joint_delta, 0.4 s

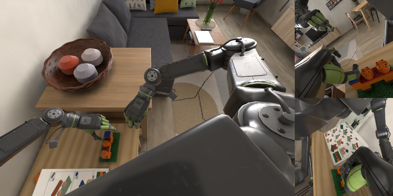R joints 75 50 -103 118 129 -49 -79, 255 -62 927, -21 26 -94, -48 82 33, 0, tips 21 44 80, 17 48 125, 6 43 74, -10 40 67, -22 39 60. L joints 54 46 -86 93 124 -57 -89, 333 91 832, -17 -28 -95, 35 88 -32, 28, tips 53 -40 109, 16 -109 115, 4 -56 110, -11 -42 90, -19 -39 70. Torso joints 470. Base. Head -26 58. Camera 85 -30 1424, 48 -23 -85, -44 -90 0

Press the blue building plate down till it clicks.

Rt500500500i500499500m500500500r500500500l500500500 L500500500500500500500499t507436464i509468484m500411499r494408518l476427524 B500500500
